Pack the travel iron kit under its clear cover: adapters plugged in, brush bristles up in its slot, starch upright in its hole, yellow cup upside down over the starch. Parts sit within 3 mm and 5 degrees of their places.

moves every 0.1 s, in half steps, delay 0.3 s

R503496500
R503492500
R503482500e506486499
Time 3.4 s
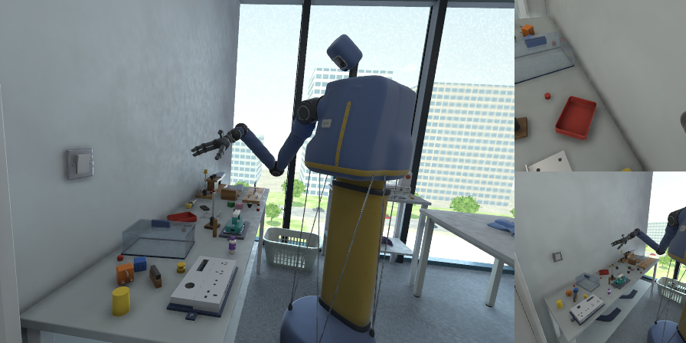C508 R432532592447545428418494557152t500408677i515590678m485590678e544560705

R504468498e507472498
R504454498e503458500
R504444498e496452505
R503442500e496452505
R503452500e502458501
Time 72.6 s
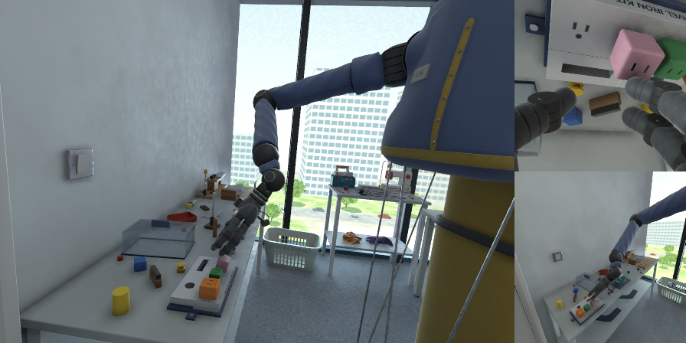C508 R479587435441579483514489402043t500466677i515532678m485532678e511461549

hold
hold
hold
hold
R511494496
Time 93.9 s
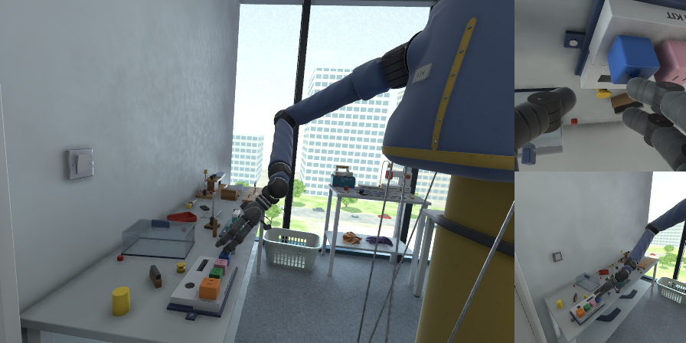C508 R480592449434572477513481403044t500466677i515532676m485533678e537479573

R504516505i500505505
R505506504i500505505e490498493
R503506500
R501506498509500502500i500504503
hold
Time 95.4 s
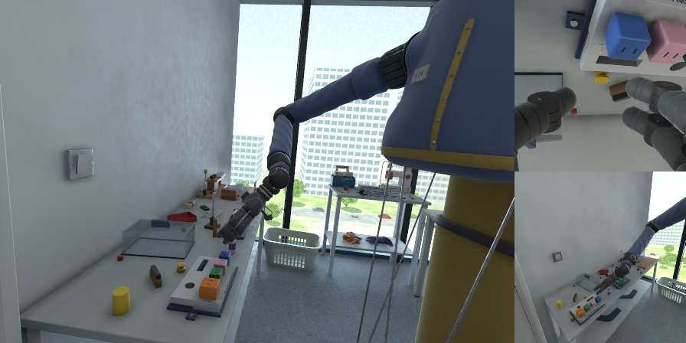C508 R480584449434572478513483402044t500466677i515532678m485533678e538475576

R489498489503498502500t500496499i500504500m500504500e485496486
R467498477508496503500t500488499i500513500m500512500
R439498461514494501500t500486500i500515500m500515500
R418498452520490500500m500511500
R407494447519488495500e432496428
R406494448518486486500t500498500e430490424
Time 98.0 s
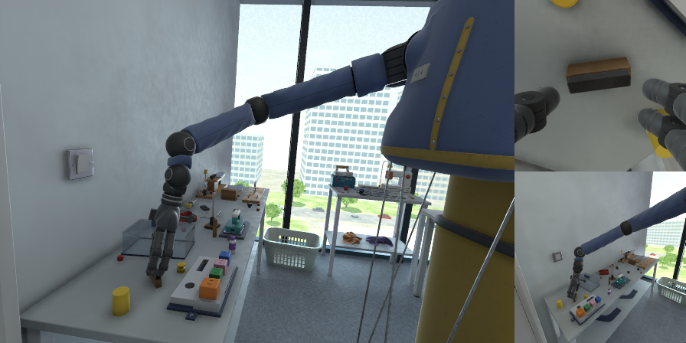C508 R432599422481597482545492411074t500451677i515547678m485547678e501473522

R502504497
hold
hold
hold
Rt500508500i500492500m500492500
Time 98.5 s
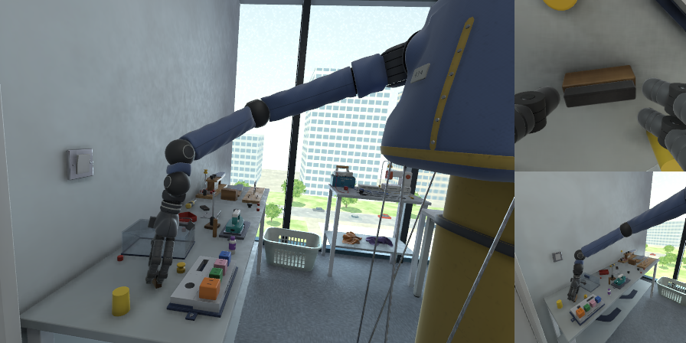C508 R431604421481597482545492411074t500451677i515547678m485547678e502477520

Rt500503500i500498500m500498500
Rt500511498i500492499m500492499
Rt500505500i500495500m500495500
Rt500505500
Rt500498500i500501500m500496500
Rt500507498i500495499m500496499
Rt500517496i500487498m500489498
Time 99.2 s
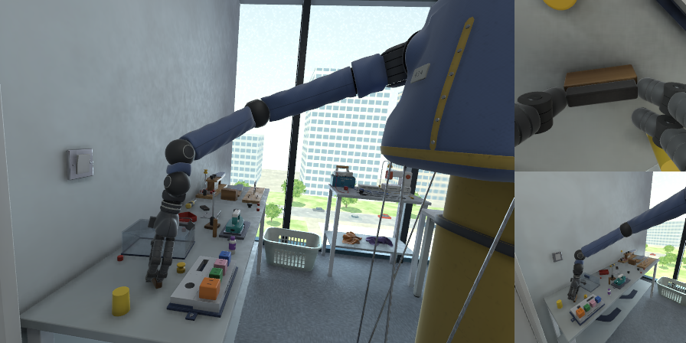C508 R431604421481597482545492411059t500459676i515542678m485540678e502477520

Rt500526493i500480496m500484496
Rt500523494i500479496
R503492500t500521495i500475495m500490498
R501482498t500515496i500478496m500498500
R501468498t500510498i500480497m500504502
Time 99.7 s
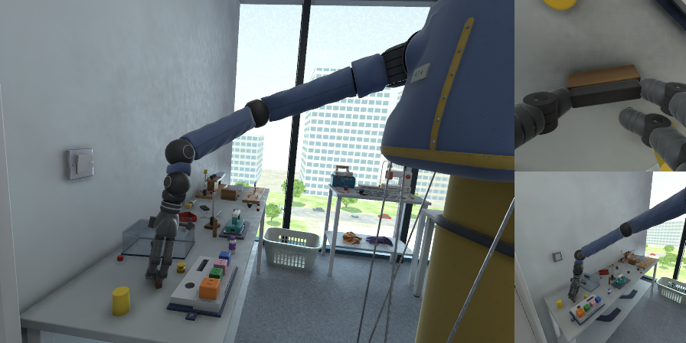C508 R431604421481597482545492411047t500465675i515544678m485526675e502477520

R501452498t500506499i500483497m500508502
R501450498t500503500i500486498m500508502
R502458497t500503500i500488499m500507502
R503476500t500503500
Rt500505499i500487498
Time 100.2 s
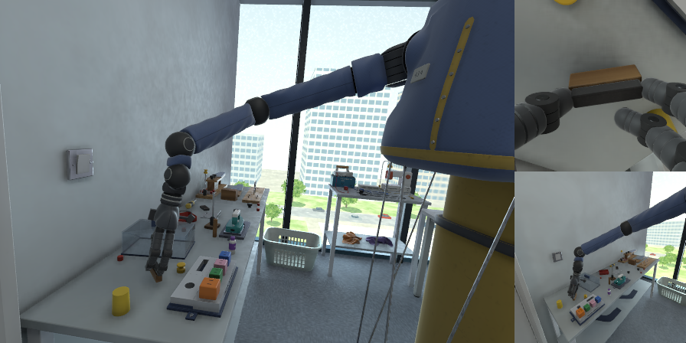C508 R431597421481596482545492411048t500465676i515545678m485526676e501474522

hold
hold
R513496503499506502500e501498506
R525494507499514504500t500508498
R542490514500524507500m500500499
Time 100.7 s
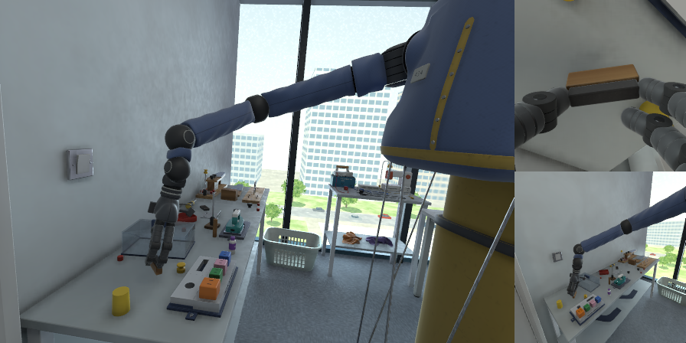C508 R431593421481597482545492411052t500462677i515542678m485531677e501471523

R557488518498532509500
R565480524494536511500
R567474524494536511500t500510498i500487498m500498500
R568470527494536511500t500511498i500486498m500497500
R567470524493536512500e527506546
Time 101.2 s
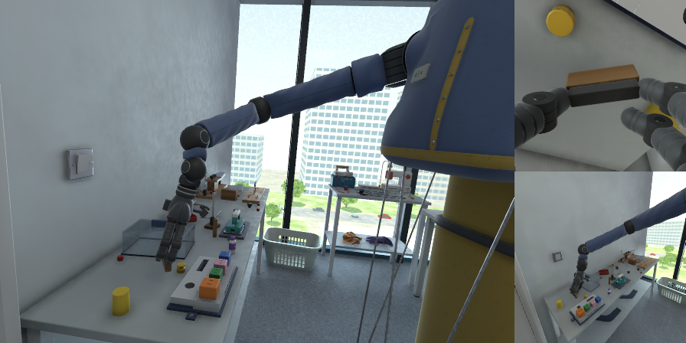C508 R440591425473595485527493404052t500462677i515542678m485531677e504472530

R565480524491536511500i500487498e528510542
R561492522490536513500t500509498i500488498m500501500e529518535
R555512520490534513500t500507498m500502500
R551528516490530513500t500506499i500489499m500503501
R536528512493524510500
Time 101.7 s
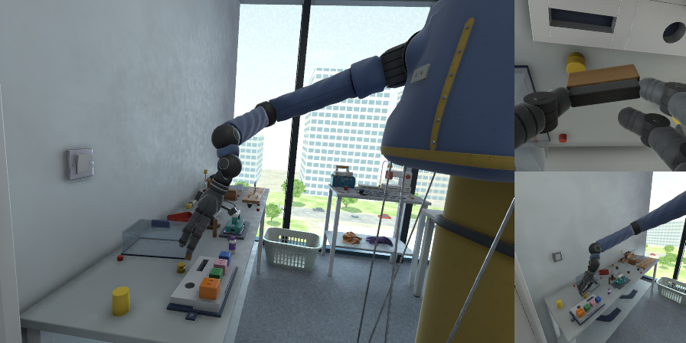C508 R457585433459591490495487401050t500463677i515543678m485528676e512475544

R525522509495516506500i500487498m500501500
R513510503498508503500t500507499
Ri500488498
Rt500508498
hold
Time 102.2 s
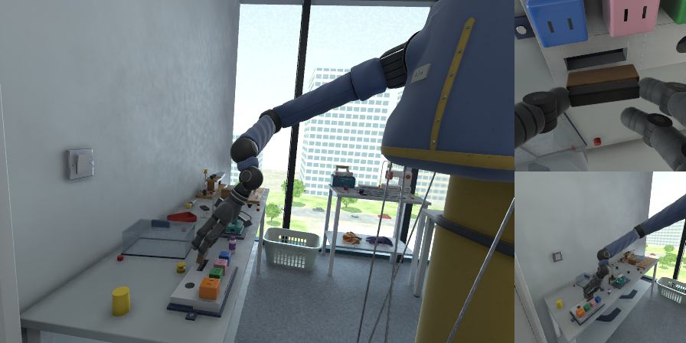C508 R466591437450586494475479406052t500462677i515542679m485531677e519483549

R504498498
R504502498t500508498i500487498m500499500
R507506498t500509498
R507508498
R505510496500502503500m500499500
R502510497
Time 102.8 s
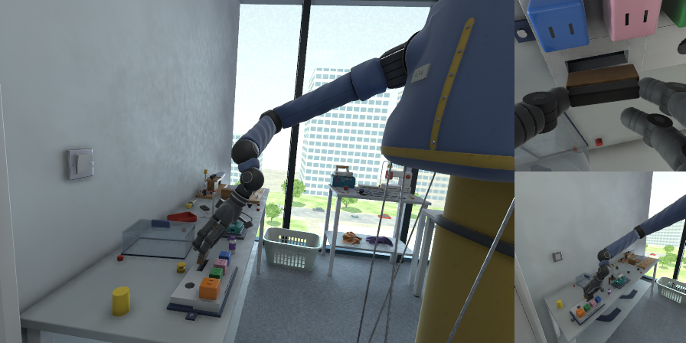C508 R467592437449586494475479406052t500462677i515542679m485531677e519484549

R502510497
R503504500
R507500500t500508498i500488498m500501500
R506498502500500497500
R503498502499500492500e496490502
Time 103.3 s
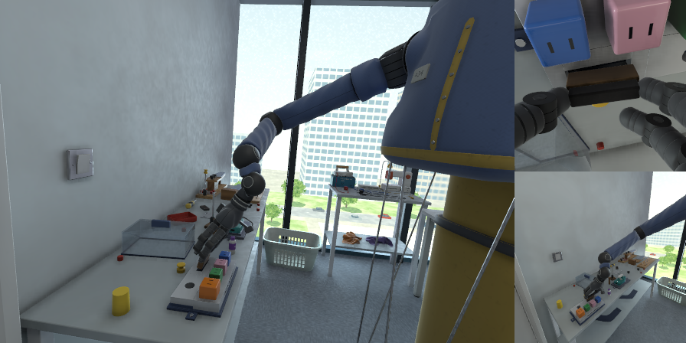C508 R467595437448586495474479406051t500462677i515542679m485529677e520486549

R497500500498498486500
R493500500497498480500i500487498m500499500
R490504497500500477500t500509499i500486498
R488506496505500476500
R489508491509500475500t500509498
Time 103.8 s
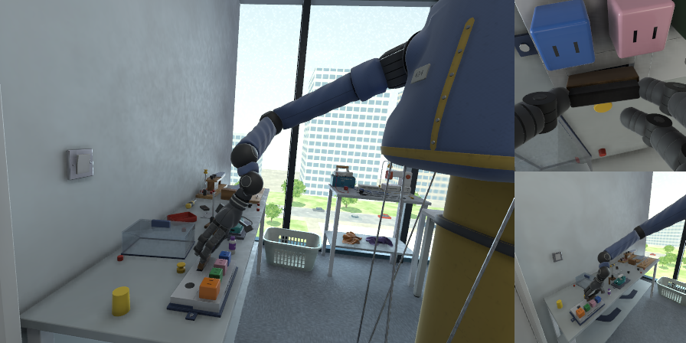C508 R468596438453588494473479406052t500462676i515543679m485530677e519485549

R487504490511500476500i500488498
Rt500507498i500489498m500501500
R500498497504500495500
Ri500488498
Rt500508499i500487498
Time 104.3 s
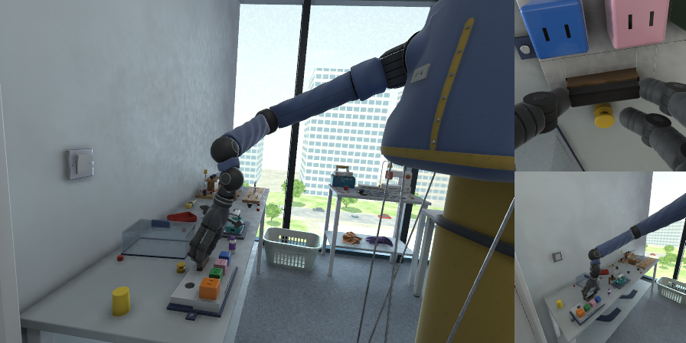C508 R465598437473596498470489405051t500463677i515543679m485529677e513483539

Rt500509498i500486498m500499500
R502504497500502500500
R504508498
R503506500
Rt500508498i500488498
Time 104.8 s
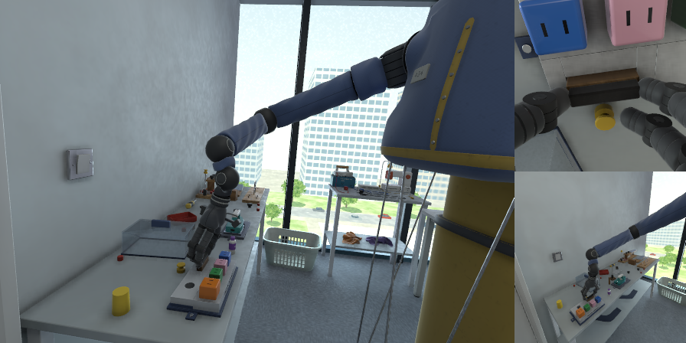C508 R464598437475597499470491405052t500462677i515543679m485530677e512483537

R503498500
Rm500501500
Rt500506499i500490498
R502496497t500502500i500497500m500501500
R501496496t500499500i500501500
